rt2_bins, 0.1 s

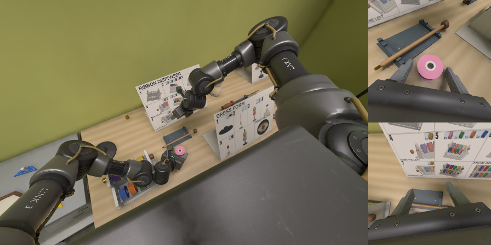R 529 -197 176, 47 17 -86, 34 -94 0, 78. L 381 -131 20, 48 -61 -63, -78 -62 0, 78. Base. Camera 114 -31 738, 51 -25 -83, -44 -90 0

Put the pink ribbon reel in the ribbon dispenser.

0 128 128 128 128 128 128 75 128 128 128 128 128 128 149 128 128 128
